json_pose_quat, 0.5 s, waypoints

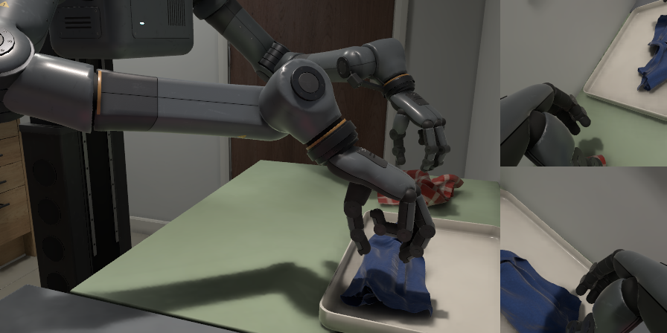R 596 -259 80, 6 -1 -100, 100 5 6, 34, tips 17 22 123, 26 73 125, 6 72 124, -13 40 66. L 611 114 103, 0 0 -100, -86 52 -1, 42, tips 17 -18 123, 26 -76 125, 6 -76 124, -13 -40 66. Base. Camera 642 -836 333, -36 90 -26, 93 37 0
{"right": {"position": [0.596, -0.259, 0.080], "rotation": [0.026, 0.690, 0.723, 0.019], "gripper": 0.034, "thumb": [0.017, 0.022, 0.123], "index": [0.026, 0.073, 0.125], "middle": [0.006, 0.072, 0.124], "ring": [-0.013, 0.040, 0.066]}, "left": {"position": [0.611, 0.114, 0.103], "rotation": [0.001, -0.492, 0.871, -0.002], "gripper": 0.042, "thumb": [0.017, -0.018, 0.123], "index": [0.026, -0.076, 0.125], "middle": [0.006, -0.076, 0.124], "ring": [-0.013, -0.040, 0.066]}, "base": [0.000, 0.000, 0.000]}

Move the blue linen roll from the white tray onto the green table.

{"right": {"position": [0.584, -0.276, 0.082], "rotation": [0.001, 0.693, 0.721, -0.002], "gripper": 0.036, "thumb": [0.017, 0.020, 0.123]}, "left": {"position": [0.589, -0.038, 0.083], "rotation": [0.002, -0.623, 0.782, -0.001], "gripper": 0.041, "thumb": [0.017, -0.017, 0.123], "index": [0.026, -0.076, 0.124]}}
